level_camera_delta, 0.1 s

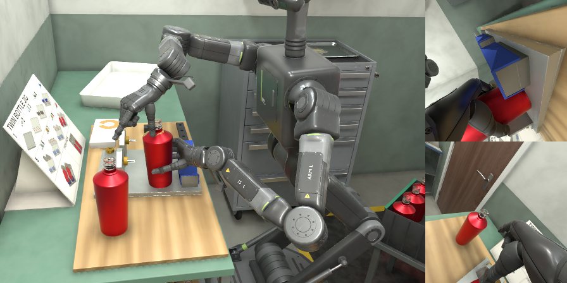R -187 529 1037, -16 98 -13, -74 -21 -64, 72, tips 15 -12 123, 15 106 124, 6 44 74, -10 40 66, -22 39 59. L -137 664 1116, -95 30 -8, 7 -3 -100, 71, tips 16 -3 125, 21 -92 128, 4 -85 126, -13 -87 122, -28 -98 106. Base. Camera 762, 2 46 89, 100 -5 0

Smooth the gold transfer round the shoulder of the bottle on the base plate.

R500505500500500500501t500500500i500500500m500500500r500500500l500500500 L500500500500500500485t498448491i500527500m500521494r500497500l500503502 B500500500
